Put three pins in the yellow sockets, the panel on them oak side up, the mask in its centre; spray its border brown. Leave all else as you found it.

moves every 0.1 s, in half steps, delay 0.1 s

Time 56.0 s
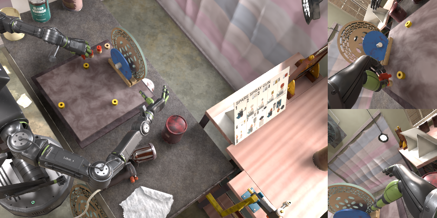C561 R551839451479524595597490524096t515488623i521606624m504606625r487607622l472604602e497818337 L462866509519592534402514517020t515470625i521436626m504435626r488440622l472439609e360839527

L505498484534514505500t500496499
L506500485532514507500t500495499
L505508486530512507500t500493498i499503500m500503499
L503524490524510505500t500492498
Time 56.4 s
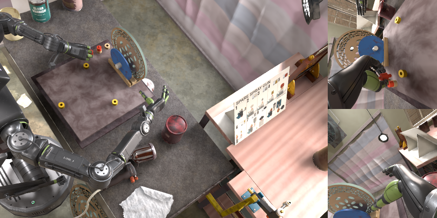C561 R551840451479524595597490524096t515488623i521606624m504606625r487607622l472604602e497818337 L464866507520582553404504529020t515471625i521436625m505434625r488440622l472439609e366839526

L500538493518508503500m500504499
L498538496t500494498
L497530500
L497514500t500495499i500503499
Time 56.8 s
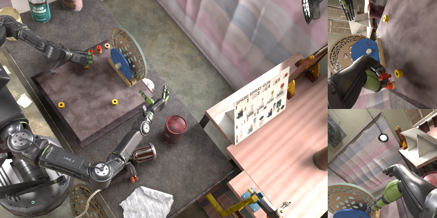C561 R551840451479524595597490524096t515488623i521606624m504606625r487607622l472604602e497818337 L464873505521575563406497534020t515470624i521436626m504434626r488440622l472439609e368843525

Lt500494499m500503499
hold
L497498500
hold
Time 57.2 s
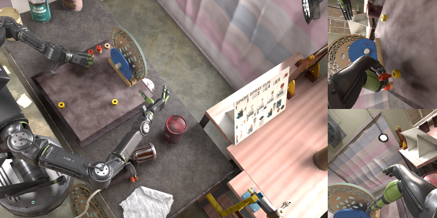C561 R551840451479524595597490524096t515488623i521606624m504606625r487607622l472604602e497818337 L464875505521575563406497534020t515470624i521436625m504435626r488440622l472439609e368844524

hold
Li500502499
Lt500495498
Lt500495499
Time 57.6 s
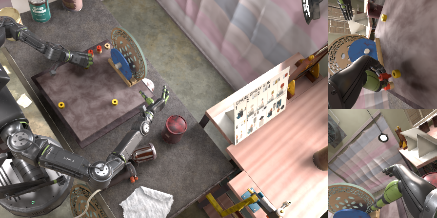C561 R551840451479524595597490524096t515488623i521606624m504606625r487607622l472604602e497818337 L464875506521575563406497534020t515470624i521436625m504434626r488440622l472439609e368844524

Lt500494498
Lt500491498i500504499m500504499
hold
hold
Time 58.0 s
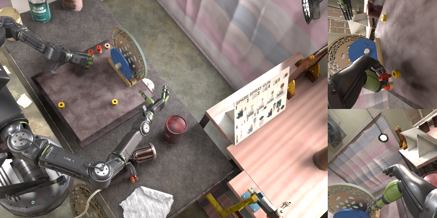C561 R551840451479524595597490524096t515488623i521606624m504606625r487607622l472604602e497818337 L464875506521575562406497534020t515470624i521436625m504434626r488440622l472439609e368844524

hold
Lt500492498
hold
hold
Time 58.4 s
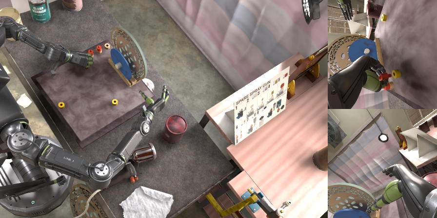C561 R551840451479524595597490524096t515488623i521606624m504606625r487607622l472604602e497818337 L464875506521575563406497534019t515469624i521436625m504434626r488440622l472439609e368844524

Lt500493498
hold
hold
Li500503500
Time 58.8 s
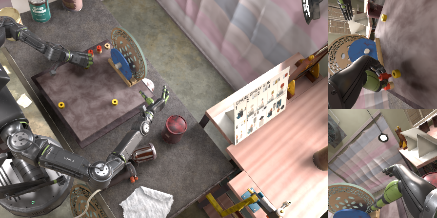C561 R551840451479524595597490524096t515488623i521606624m504606625r487607622l472604602e497818337 L464875506521575563406497534019t515470624i521436625m504434626r488440622l472439609e368844524

hold
hold
Lt500494499
Lt500495499
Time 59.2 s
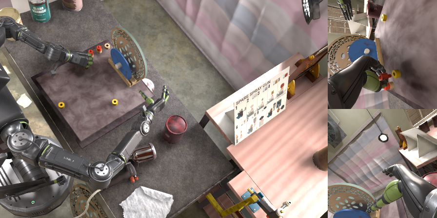C561 R551840451479524595597490524096t515488623i521606624m504606625r487607622l472604602e497818337 L464875506521575563406497534019t515470624i521436626m504434626r488440622l472439609e368844524

hold
Lt500495499i500502499m500503499
Lt500496499i500501499
hold
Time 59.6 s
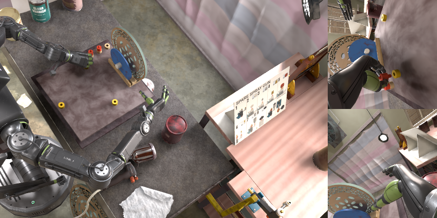C561 R551840451479524595597490524096t515488623i521606624m504606625r487607622l472604602e497818337 L464875506521575562406497534020t515470624i521436625m504435626r488440622l472439609e368844524

hold
Lt500494499i499502500
Li499503500
hold
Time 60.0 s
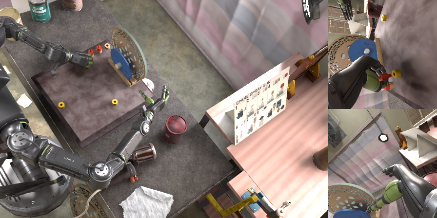C561 R551840451479524595597490524096t515488623i521606624m504606625r487607622l472604602e497818337 L464875506521575562406497534020t515470624i521436625m504435626r488440622l472439609e368844524

hold
Lt499496499i500502499
hold
Li500501500
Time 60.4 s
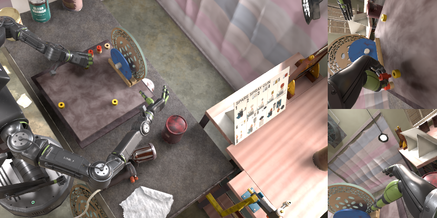C561 R551840451479524595597490524096t515488623i521606624m504606625r487607622l472604602e497818337 L464875506521575562406497534020t515470625i520436625m504435626r488440622l472439609e368844524

Lt500496499i500501500
hold
hold
hold
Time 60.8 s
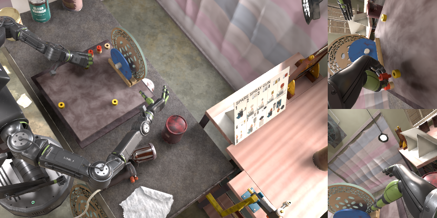C561 R551840451479524595597490524096t515488623i521606624m504606625r487607622l472604602e497818337 L464875506521575562406497534020t515470625i521436626m504435626r488440622l472439609e368844524

hold
hold
hold
hold
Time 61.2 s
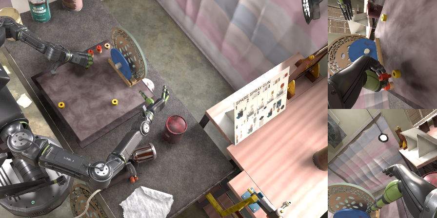C561 R551840451479524595597490524096t515488623i521606624m504606625r487607622l472604602e497818337 L464875506521575562406497534020t515470625i521436625m504435626r488440622l472439609e368844524

L498500499498500499500
L498504499496500499500
L498504499494500501500
L497504500494500501500
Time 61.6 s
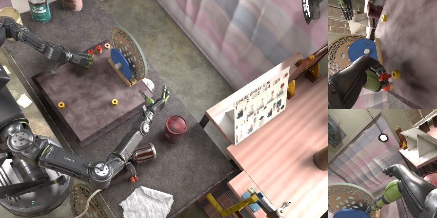C561 R551840451479524595597490524096t515488623i521606624m504606625r487607622l472604602e497818337 L465876505521576561406498534020t515470625i521436625m504435626r488440622l472439609e367844524

L500502500496500499500
L500504500496500499500
hold
hold
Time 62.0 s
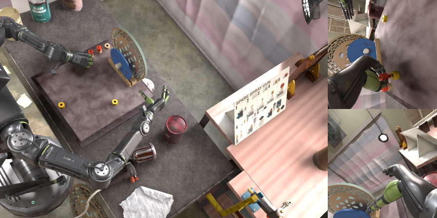C561 R551840451479524595597490524096t515488623i521606624m504606625r487607622l472604602e497818337 L465877505521578559406499534020t515470625i521436625m504435626r488440622l472439609e367844524

hold
hold
hold
L494498501
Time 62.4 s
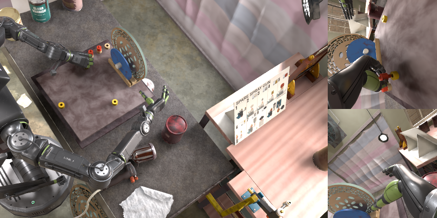C561 R551840451479524595597490524096t515488623i521606624m504606625r487607622l472604602e497818337 L465877505521579558406499534020t515470625i521436625m504435626r488440622l472439609e367844524

hold
hold
hold
hold
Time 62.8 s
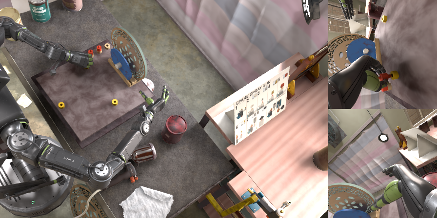C561 R551840451479524595597490524096t515488623i521606624m504606625r487607622l472604602e497818337 L464877505521579558406499534020t515470625i521436625m504435626r488440622l472439609e366844524

hold
hold
hold
hold
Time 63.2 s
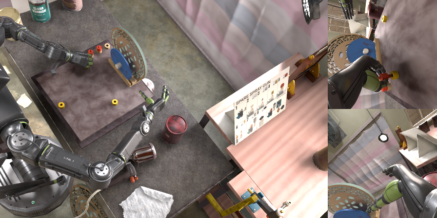C561 R551840451479524595597490524096t515488623i521606624m504606625r487607622l472604602e497818337 L464877505521579558406499534020t515470625i521436625m504435626r488440622l472439609e366844524

hold
hold
hold
hold
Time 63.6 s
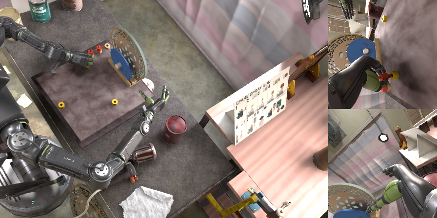C561 R551840451479524595597490524096t515488623i521606624m504606625r487607622l472604602e497818337 L464877505521579558406499534020t515470625i521436625m504435626r488440622l472439609e366844524

hold
hold
hold
hold
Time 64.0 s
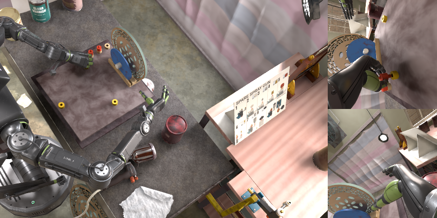C561 R551840451479524595597490524096t515488623i521606624m504606625r487607622l472604602e497818337 L465877505521579558406499534020t515470625i521436625m504435626r488440622l472439609e366844524

hold
hold
hold
L498498499499500502500
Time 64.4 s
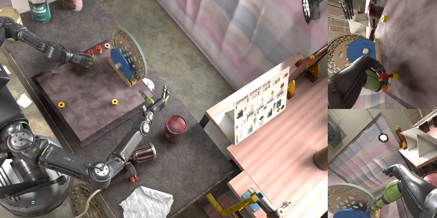C561 R551840451479524595597490524096t515488623i521606624m504606625r487607622l472604602e497818337 L465877505521579558406499534020t515470625i521436625m504435626r488440622l472439609e366844524

L500500500496500502500
L500504500
L497506500
L497508500
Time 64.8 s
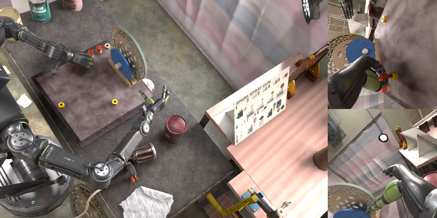C561 R551840451479524595597490524096t515488623i521606624m504606625r487607622l472604602e497818337 L465878505520580557406499534020t515470625i521436625m504435626r488440622l472439609e367844524

L497508500
L498506499
hold
Lt499496499m500502499
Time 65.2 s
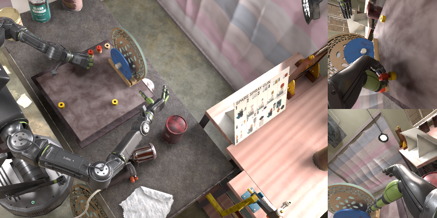C561 R551840451479524595596490524096t515488623i521606624m504606625r487607622l472604602e497818337 L465880505520580557406499534020t515471625i521436625m504435626r488440622l472439609e366845524

hold
hold
Lt500495498
hold
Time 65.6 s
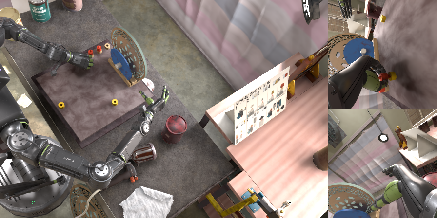C561 R551840451479524595597490524096t515488623i521606624m504606625r487607622l472604602e497818337 L465880505520580557406499534020t514471625i521436625m504434626r488440622l472439609e367845524

Lt500495499
Lt501493499i500503499m501504499
Lt501492499
Lt501492498
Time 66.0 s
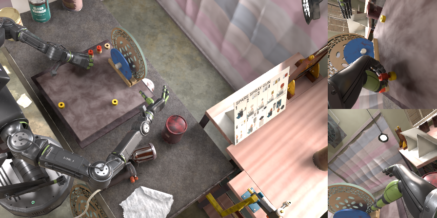C561 R551840451479524595597490524096t515488623i521606624m504606625r487607622l472604602e497818337 L465880505520580557406499534020t514470624i521436625m504434626r488440622l472439609e367845524

Lt501493498
hold
Lt500494499i500502500
hold
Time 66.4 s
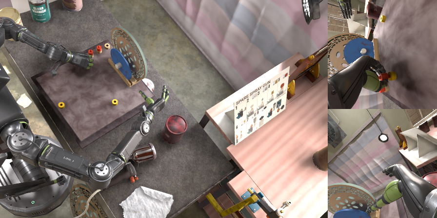C561 R551840451479524595597490524096t515488623i521606624m504606625r487607622l472604602e497818337 L465880505520580557406499534020t515470624i521436625m505434626r488440622l472439609e367845524

hold
Lt500495499m500503499
Li500501499
hold
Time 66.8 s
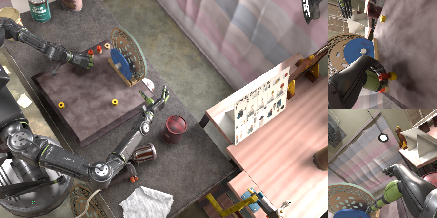C561 R551840451479524595597490524096t515488623i521606624m504606625r487607622l472604602e497818337 L465880505520580557406499534020t515470625i521436626m504434626r488440622l472439609e367845524

Lt501496499
L497500500
L497506500t501495499
L497512500
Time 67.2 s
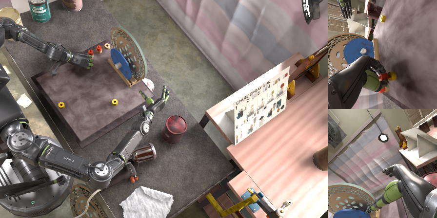C561 R551840451479524595597490524096t515488623i521606624m504606625r487607622l472604602e497818337 L465880505520580557406499534020t515470625i521436625m504434626r488440622l472439609e366845524

L498514499
L498512499t500496499m500502499
Lt500499500i500501500m500501500
Lt500501500i500499500m500498500r500499500l500499500
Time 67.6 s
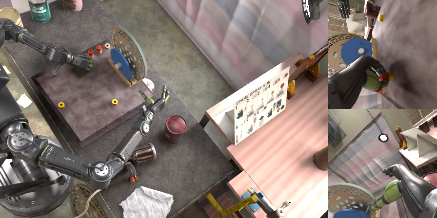C561 R551840451479524595597490524096t515488623i521606624m504606625r487607622l472604602e497818337 L465883505520580557406499534020t515470625i521436625m504434626r488440622l472439609e366846523

Lt500504500i500496500m500496500r500496500l500496500
Lt500506500i500494500m500494500r500493500l500493500
Lt500511500i500491501m500491500r500485500l501488500
Lt500508500m500494500l501489500
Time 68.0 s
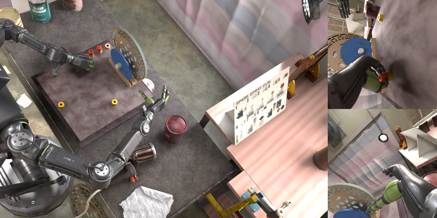C561 R551840451479524595597490524096t515488623i521606624m504606625r487607622l472604602e497818338 L465883505520580557406499534028t515474625i521432625m504430626r488436622l472435609e366847523

Li500496500l500491500
hold
hold
Li500499500m500500499
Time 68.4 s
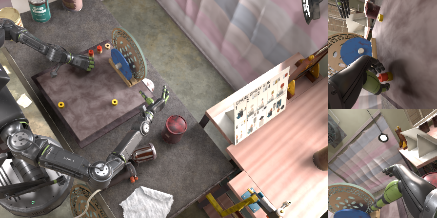C561 R551840451479524595597490524096t515488623i521606624m504606625r487607622l472604602e497818337 L465883505520580557406499534042t515482625i521425625m504424626r487424622l473422610e366847523

hold
L497494500
L497474500
L497452500e510474510
